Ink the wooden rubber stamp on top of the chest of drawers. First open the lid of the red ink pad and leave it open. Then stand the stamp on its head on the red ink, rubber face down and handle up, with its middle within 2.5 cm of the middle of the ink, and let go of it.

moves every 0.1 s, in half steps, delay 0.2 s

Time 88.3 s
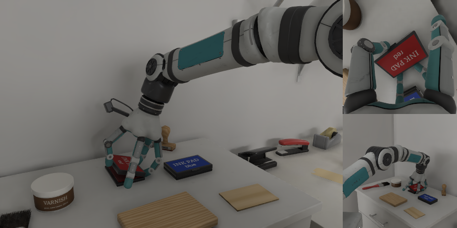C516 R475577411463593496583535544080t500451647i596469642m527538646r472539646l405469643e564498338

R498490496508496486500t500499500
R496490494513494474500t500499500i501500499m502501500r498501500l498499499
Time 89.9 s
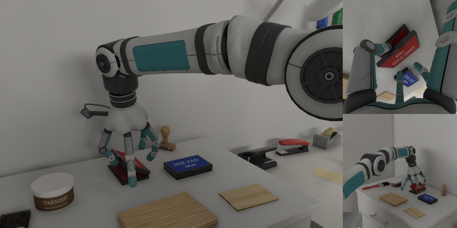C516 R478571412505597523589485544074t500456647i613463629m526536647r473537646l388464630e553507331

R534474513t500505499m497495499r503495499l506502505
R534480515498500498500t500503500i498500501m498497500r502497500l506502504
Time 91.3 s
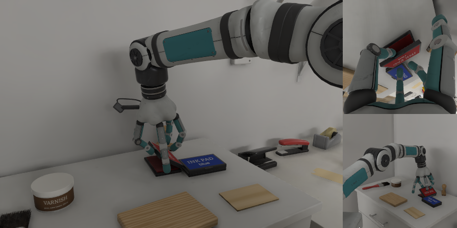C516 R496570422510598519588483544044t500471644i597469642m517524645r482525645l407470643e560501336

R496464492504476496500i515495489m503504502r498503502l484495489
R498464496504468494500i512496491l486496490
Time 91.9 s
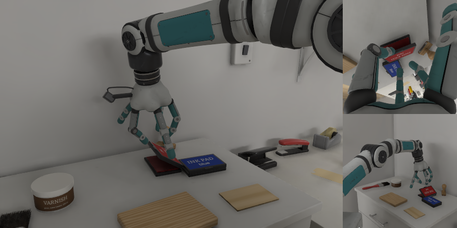C516 R492560420508597524576478562048t500468647i609465632m519526646r481526646l390464632e560496333

R515484522508466496500l498499498
R515486524508464498500
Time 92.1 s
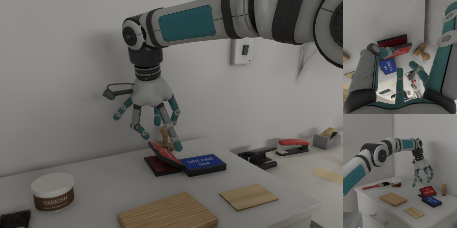C516 R492556423507596528564474573049t500467647i612464630m519526646r481526646l388464631e561495333

R515490526508464498500
R515492526508466498500l500500499
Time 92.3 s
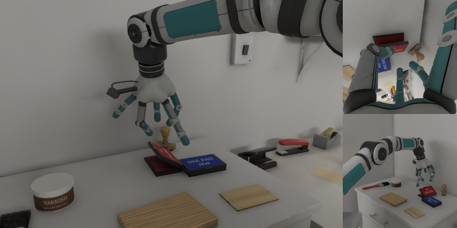C516 R493555425505595530556472578049t500467647i612464630m519526646r481526646l389464631e562492332

R515494526508466498500
R515496526508464498500
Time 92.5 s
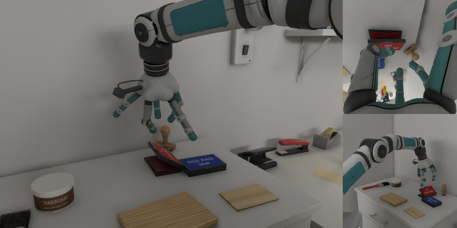C516 R495554429501594534541468585049t500467647i612464630m519526646r481526646l387463629e564489332

R515496528510464500500
R515496528510466500500l500500501
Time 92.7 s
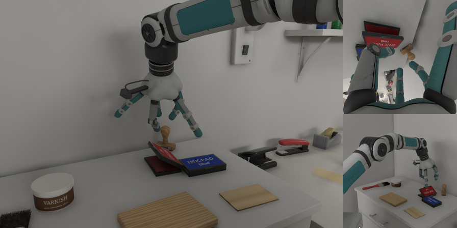C516 R496554432498593537529465589049t500467647i612464630m519526646r481526646l388464630e566487333

R515498526508466500500
R515500528508466500500l500500501
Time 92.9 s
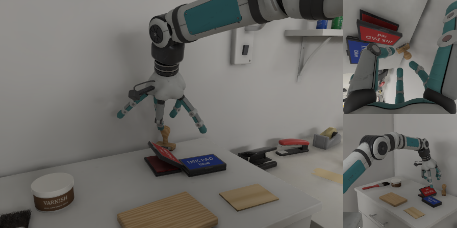C516 R498554435493592539517462591049t500467647i612464630m519526646r481526646l388464629e569485333

R515502528508464502500
R513502528508466502500
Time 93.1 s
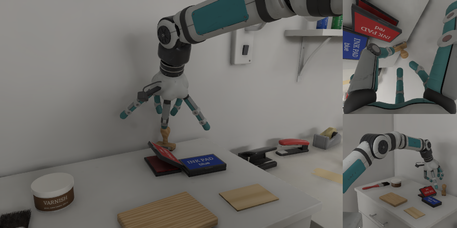C516 R499553438488590541505459591049t500467647i612464630m519526646r481526646l387463629e571484334

R513504526506472502500l499500499
R511506524504480502500
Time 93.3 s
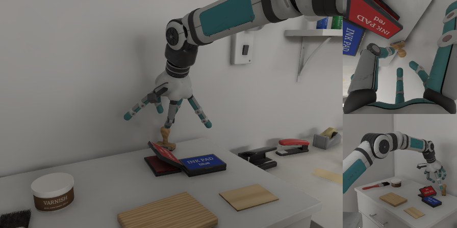C516 R500554442482589541493457590049t500467647i612464630m519526646r481526646l388464630e573483335

R507508520l498499498
R504508514502498500500
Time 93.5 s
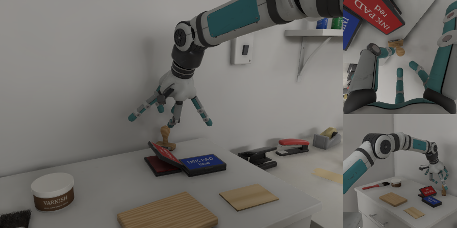C516 R501555445477588541483455587049t500467647i612464630m519526646r481526646l389464631e575483336

R502504506
R500502500l500500499
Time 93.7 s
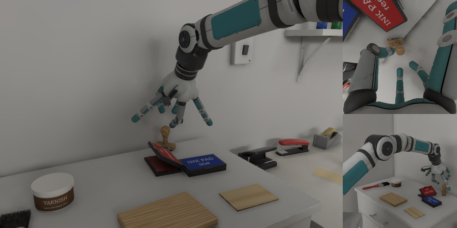C516 R502556448475588541479454586049t500467647i612464630m519526646r481526646l389464631e575485338

hold
R502498498
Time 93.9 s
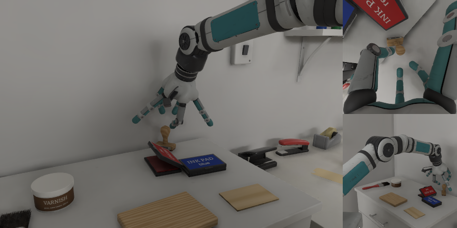C516 R502557449475588541479454586049t500467647i612464630m519526646r481526646l387463629e575486339

hold
Rl500500501
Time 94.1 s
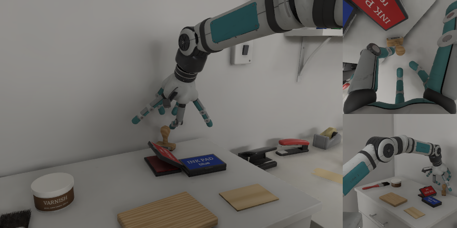C516 R502557449475588541479454586049t500467647i612464630m519526646r481526646l388464630e575487339

R500496494t500502500m499499500r501499500l499500500
R498492484500506502500t500505500m497496500r503496500
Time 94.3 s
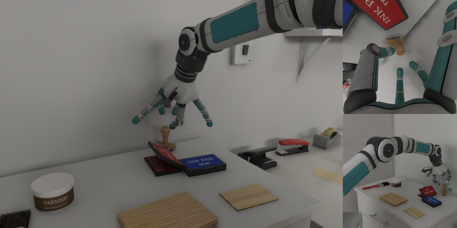C516 R502557449475588541479453586049t500467647i612464630m519526646r481526646l388464629e575487339

R495488472500512502500t500505500
R493486464500522500500t500502500m499499500r501499500
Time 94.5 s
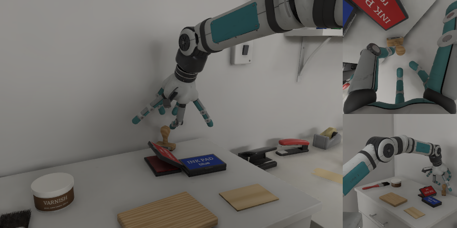C516 R502557449475588541479453586049t500468647i612464630m519526646r481526646l387463629e575487339

R491486462500530502500t500504498i499500501m498497499r502497499l500499500
R489490462500534502500t500501500i501500499m499499500r501499500l499499499
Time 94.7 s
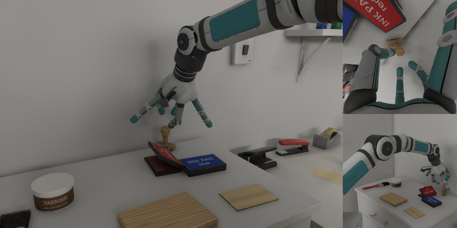C516 R502556447476587542483453587044t500470647i612464630m518524647r482524647l387464630e575484337

R489490464500536502500t500503499i500499500m499498499r501498499l499500499
R487494464500536502500t500505498i497501503m497496498r503496498l501501501
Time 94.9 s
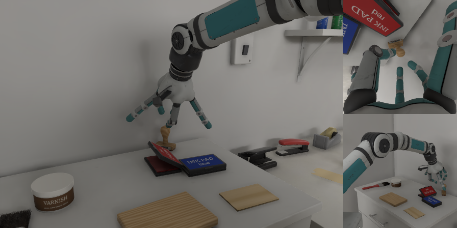C516 R500555442481587545494453588040t500472646i612464630m517523646r483523646l388464630e573481334

R487494464500536502500t500510496i494502505m495493497r505493497l505502505
R487496464500536502500t500507497i494502505m496495498r504495498l506502505
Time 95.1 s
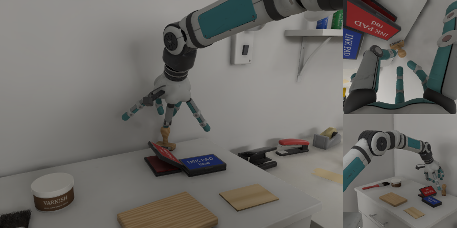C516 R499554439486587547506453588038t500474646i612464629m516522646r484522646l388463630e572480332

R487496464500534502500t500495503i503499497m502503502r498503502l498499498
R487498464500534502500
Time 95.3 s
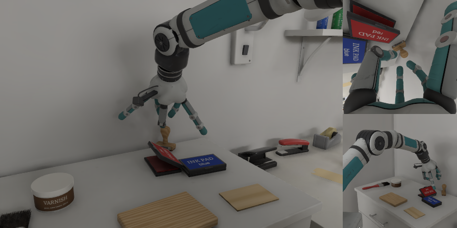C516 R498554436490587548515453587033t500477645i611464631m515520645r485520645l388464630e570480330

R487502464502536500500
R487506464502536500500
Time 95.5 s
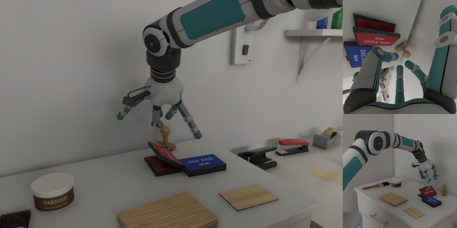C516 R496554433496587549527454584023t500482643i607465634m512517644r488517644l392465634e567481328

R487506464500534502500t500499500
R487508466500534502500
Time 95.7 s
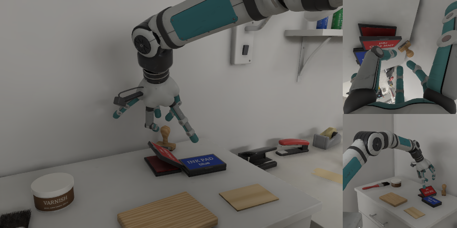C516 R495554428504587550541453578036t500474647i612464630m515521646r485521646l388464630e565482327

R487514468502536502500
R489518470502536502500
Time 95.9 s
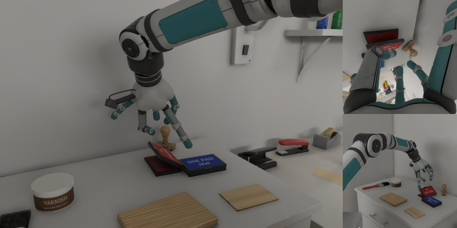C516 R493555425510587549551453572037t500474647i613463629m516522646r484521646l387463629e562484326

R491522474502534502500
R493526480502534502500
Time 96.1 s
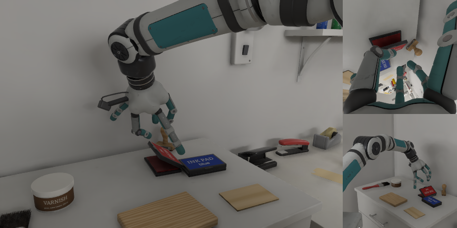C516 R492556422514587548558454567037t500473647i613463629m516522646r484522646l387463629e559488326

R500530486504534502500
R506532492504526504500
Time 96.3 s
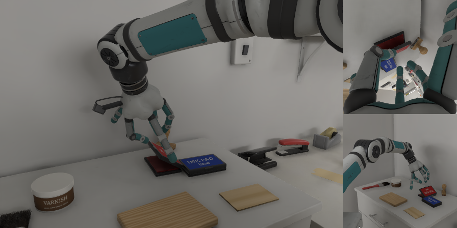C516 R490559419521586546569454555037t500473647i613463629m516522646r484522646l387463629e556492326

R510528496502518504500
R512520502500510500500
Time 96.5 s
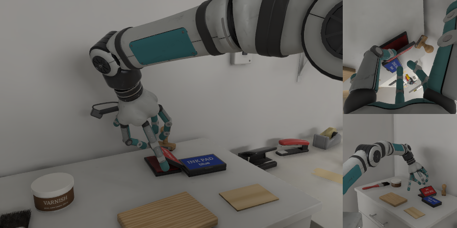C516 R490563417527586543576453545037t500473647i613463629m516522646r484522646l387463629e553498327

R512514504498502498500
R510510502
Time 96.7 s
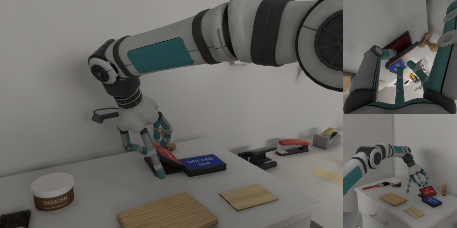C516 R491566417528586543579454540037t500473647i613463629m516522646r484522646l387463629e553500327

hold
R504498498
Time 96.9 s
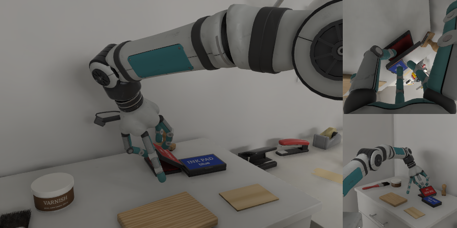C516 R492568417530586541580454538037t500473647i613463629m516522646r484522646l387463629e553502328

hold
hold
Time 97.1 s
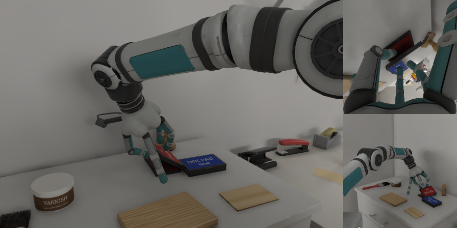C516 R492569418530586541580454539037t500473647i613463629m516522646r484522646l387463629e553502328

R504498496
hold
hold
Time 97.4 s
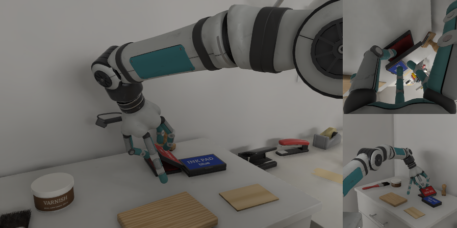C516 R492569418530586541580454539037t500473647i613463629m516522646r484522646l387463629e553502328

R514506504500500498500
R526514507500500496500t500502500m499499500r501499500
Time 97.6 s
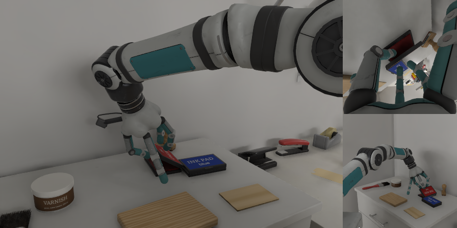C516 R493569418530586541580454539037t500473647i613463629m516522646r484522646l387463629e553501328

R532518509t500502499
R530514509t500506497i497501503m497496498r503496498l502501502
